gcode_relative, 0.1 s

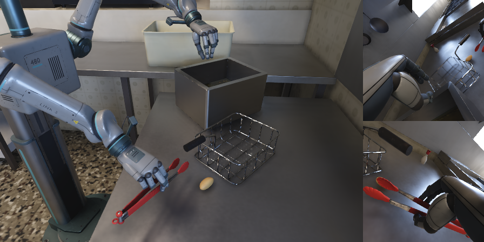R 665 -162 88, 25 12 -96, 95 -23 22, 29, tips 15 24 121, 23 68 123, 6 67 123, -8 29 67, -17 31 59. L 633 291 309, 28 -14 -95, -78 55 -31, 27, tips 15 -27 122, 23 -68 123, 6 -69 123, -8 -31 78, -18 -32 70. Camera 925 -547 592, -36 76 -55, 91 42 -2

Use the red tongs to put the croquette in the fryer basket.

T1 G91 G1 X16.6 Y2.7 Z9.5 A-2.8 B-0.9 C2.0 S12.2
T1 M100 (thumb) 0.4 1.1 0.1
T1 M100 (index) 0.1 -1.0 0.1
T2 G91 G1 X0.0 Y0.1 Z0.0 A0.0 B0.0 C0.0 S26.9
